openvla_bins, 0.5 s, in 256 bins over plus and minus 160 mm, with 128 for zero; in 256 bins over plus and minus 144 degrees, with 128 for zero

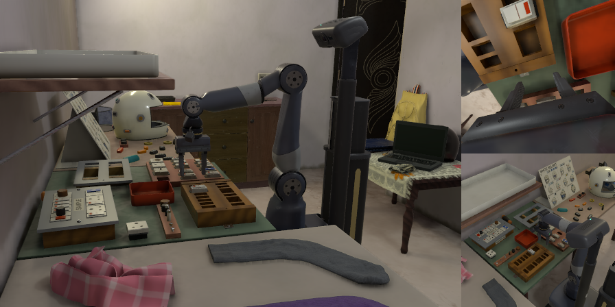R -127 61 1419, -1 97 24, -96 6 -27, 62. Base. Camera 462, 1 -97 -25

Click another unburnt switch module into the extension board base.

112 121 189 128 128 128 144 128 128 128
